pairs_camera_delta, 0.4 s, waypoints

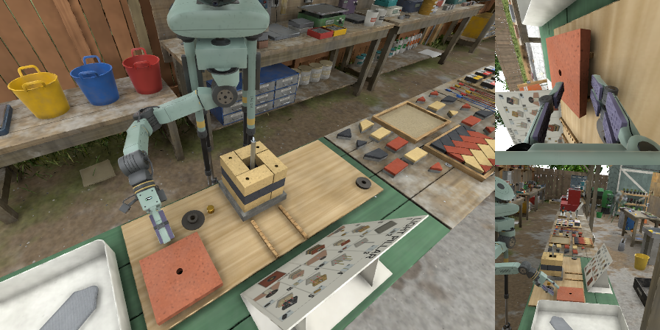R -250 216 698, 42 90 -8, -31 23 92, 47. Base. Camera 715, 1 -71 -70

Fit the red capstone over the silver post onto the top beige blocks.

position x=+1 y=+3 z=+0 rotation rx=-0.5 ry=+0.1 rz=+0.4 | base forward=+0 left=+0 turn_left=+0.0
